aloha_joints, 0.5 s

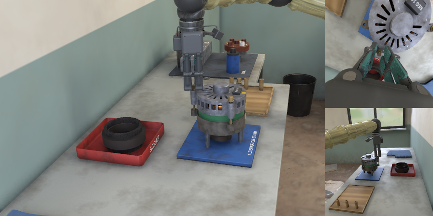R joints 110 36 82 87 106 95 -125, 816 -151 943, 0 0 -100, 6 100 0, 20. Torso joints 430. Camera 893 836 1318, 1 -91 -41, -100 2 -6
[1.923, 0.629, 1.431, 1.527, 1.846, 1.653, -2.189, 0.18, 0.430]

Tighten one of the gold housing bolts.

[1.907, 0.631, 1.455, 1.527, 1.836, 1.664, -2.581, 0.18, 0.430]
